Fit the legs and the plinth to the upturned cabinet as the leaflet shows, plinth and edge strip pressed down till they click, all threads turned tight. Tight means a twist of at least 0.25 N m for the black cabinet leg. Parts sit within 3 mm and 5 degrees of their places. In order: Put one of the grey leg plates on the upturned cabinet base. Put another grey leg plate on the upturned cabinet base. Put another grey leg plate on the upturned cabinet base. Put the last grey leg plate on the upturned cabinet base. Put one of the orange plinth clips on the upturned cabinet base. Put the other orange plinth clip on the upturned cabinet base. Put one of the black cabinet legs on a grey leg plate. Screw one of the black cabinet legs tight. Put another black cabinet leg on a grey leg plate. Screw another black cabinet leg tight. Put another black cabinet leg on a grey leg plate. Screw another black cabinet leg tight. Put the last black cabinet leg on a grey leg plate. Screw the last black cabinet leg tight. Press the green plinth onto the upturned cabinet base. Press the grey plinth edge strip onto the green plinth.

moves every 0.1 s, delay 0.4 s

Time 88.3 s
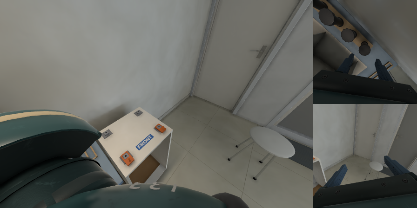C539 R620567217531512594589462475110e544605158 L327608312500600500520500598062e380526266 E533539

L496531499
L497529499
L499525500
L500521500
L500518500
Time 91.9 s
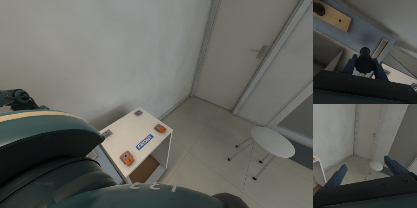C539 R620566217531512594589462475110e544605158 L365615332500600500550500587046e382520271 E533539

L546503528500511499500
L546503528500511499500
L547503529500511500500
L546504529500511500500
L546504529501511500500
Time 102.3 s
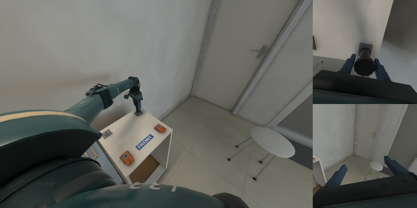C539 R620567217531512594589462475110e544605158 L462634405500600500422500562053e443562334 E533539

hold
hold
L500500500501504500500
L500500500501523500494
L500500500501544500500
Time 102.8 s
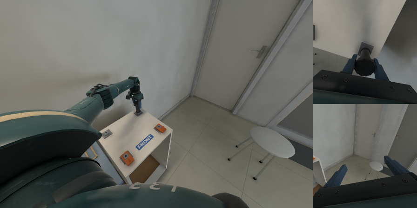C539 R620567217531512594589462475110e544605158 L462634404500600500419500559046e443562334 E533539

L500500500501553500500
L500500501501554500500
L500500501502555500500
L500500501502555499500
L500500501502555499500
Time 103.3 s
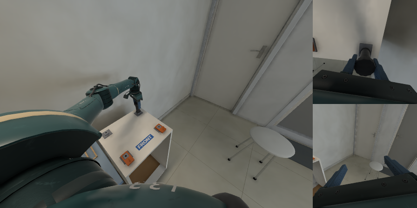C539 R620567217531512594589462475110e544605158 L462634404500600500452500588046e443562334 E533539

L500500501502555499500
L500500501502555499500
L500500501502554499500
L500500501502555499500
L500500501502555498500
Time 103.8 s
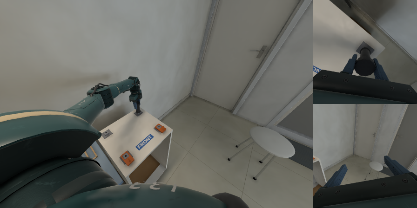C539 R620567217531512594589462475110e544605158 L462634404500600499550501587046e444562334 E533539

L501500501502555498500
L501500501502555498500
L501500501501555498500
L500500500501555498500
L500500500500555498500
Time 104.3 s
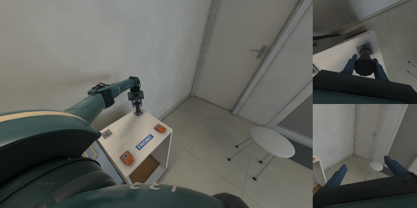C539 R620567217531512594589462475110e544605158 L462634404498600499600502503046e444561334 E533539

L500500500500555499500
L500500500500555499500
L500500500500555499500
L500500500500555499500
L500500500500555499500
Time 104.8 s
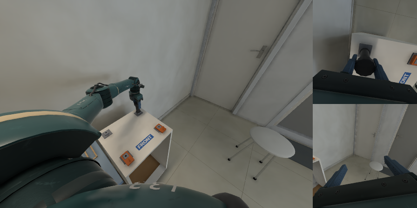C539 R620567217531512594589462475110e544605158 L462634405499600500554501416046e443561334 E533539

L500500500501554499500
L500500501501555499500
L500500501501555499500
L500500501501555499500
L501500501501555499500
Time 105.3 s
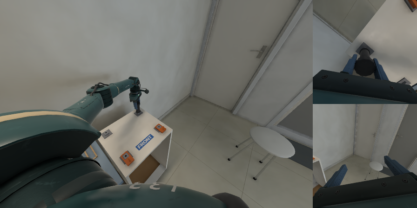C539 R620567217531512594589462475110e544605158 L462634404499600500456499410046e443561334 E533539

L501500501501551498500
L501500501501533498500
hold
hold
hold
